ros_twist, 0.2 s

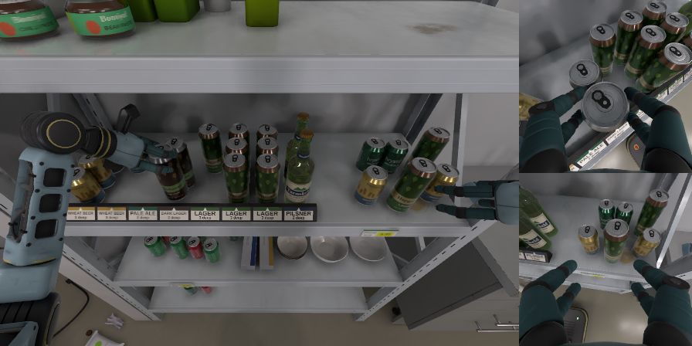R 418 -403 207, 70 9 -71, 14 -99 0, 75, tips 19 -46 131, 19 46 131, -19 46 131, -19 -45 131. L 566 244 181, 56 -40 -72, -58 -81 0, 49, tips 19 32 130, 19 -33 131, -19 -36 131, -19 35 131. Base. Head 0 45. Camera 136 -1 556, 70 0 -71, 0 -100 0

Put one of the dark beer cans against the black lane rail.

right_twist: {linear: {x: -0.002, y: 0.000, z: 0.001}, angular: {x: 0.00, y: 0.00, z: 0.00}}
right_gripper: {position: 0.075}
right_thumb: {thumb_x: 0.000, thumb_y: 0.000, thumb_z: 0.000}
right_index: {index_x: 0.000, index_y: 0.000, index_z: 0.000}
right_middle: {middle_x: 0.000, middle_y: 0.000, middle_z: 0.000}
right_ring: {ring_x: 0.000, ring_y: 0.000, ring_z: 0.000}
left_twist: {linear: {x: -0.006, y: -0.002, z: -0.081}, angular: {x: 0.00, y: 0.00, z: 0.00}}
left_gripper: {position: 0.033}
left_thumb: {thumb_x: 0.000, thumb_y: 0.000, thumb_z: 0.000}
left_index: {index_x: 0.000, index_y: 0.000, index_z: 0.000}
left_middle: {middle_x: 0.000, middle_y: 0.000, middle_z: 0.000}
left_ring: {ring_x: 0.000, ring_y: 0.000, ring_z: 0.000}
cmd_vel: {linear: {x: 0.000, y: 0.000}, angular: {z: 0.00}}
head: {pan: 0.00, tilt: 0.00}
